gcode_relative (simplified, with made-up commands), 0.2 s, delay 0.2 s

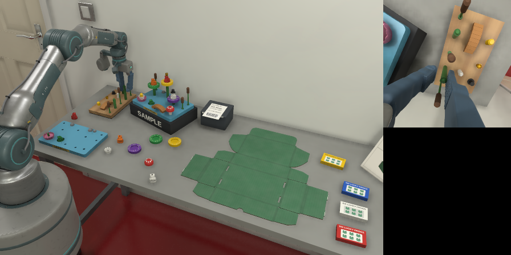R 751 114 82, 1 0 -100, -3 100 0, 24. Base. Camera -438 -874 901, 73 37 -57, 45 -89 -1

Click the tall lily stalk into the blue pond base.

G91 G1 X0.0 Y0.0 Z0.0 A0.0 B0.0 C0.0 S0.0
